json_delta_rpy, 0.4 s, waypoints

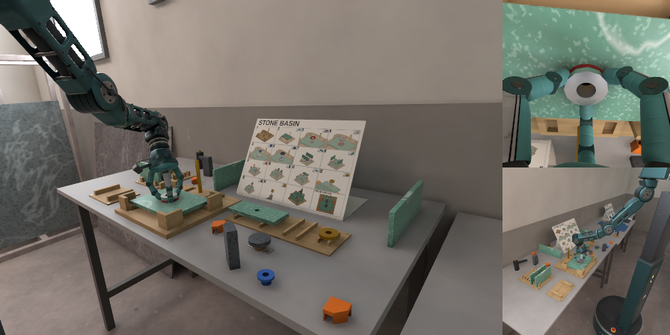R 374 287 59, 4 3 -100, 6 100 3, 46, tips 0 -31 152, 27 16 152, -28 16 152. Base. Camera 224 -661 383, 42 87 -26, 89 -45 -7

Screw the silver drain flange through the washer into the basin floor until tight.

{"arm": {"position": {"x": 0.5, "y": -0.1, "z": 0.8}, "rotation": {"roll": 1.3, "pitch": 2.7, "yaw": -52.0}, "grip": 0.21, "thumb": {"thumb_x": 0.0, "thumb_y": 11.5, "thumb_z": -3.6}, "index": {"index_x": -13.0, "index_y": -7.2, "index_z": -4.8}, "middle": {"middle_x": 13.9, "middle_y": -7.9, "middle_z": -5.9}}}
